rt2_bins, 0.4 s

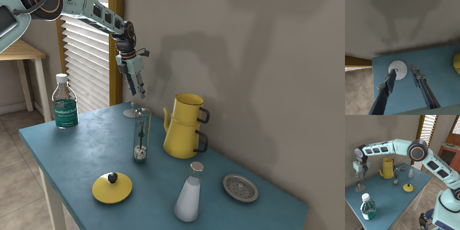R 752 170 128, 34 -3 -94, -7 -100 0, 45. Base. Camera 97 -380 468, 79 42 -45, 53 -84 14

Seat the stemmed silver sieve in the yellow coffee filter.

0 133 149 114 127 129 135 172 128 128 128
